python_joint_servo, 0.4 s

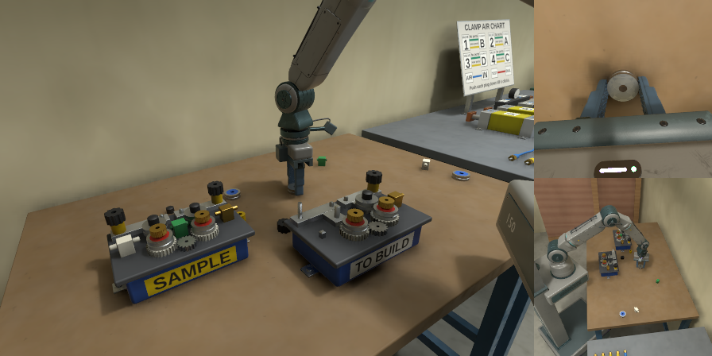R joints 32 53 7 92 -10 35 -58, 554 -257 15, 0 0 -100, -61 79 0, 39. Torso joints 557. Base. Camera 345 397 359, 36 -83 -42, -92 -38 -5
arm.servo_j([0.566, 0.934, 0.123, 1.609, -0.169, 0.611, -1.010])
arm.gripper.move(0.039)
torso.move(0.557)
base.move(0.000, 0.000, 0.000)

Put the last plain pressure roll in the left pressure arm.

arm.servo_j([0.551, 0.864, 0.113, 1.667, -0.145, 0.619, -0.954])
arm.gripper.move(0.029)
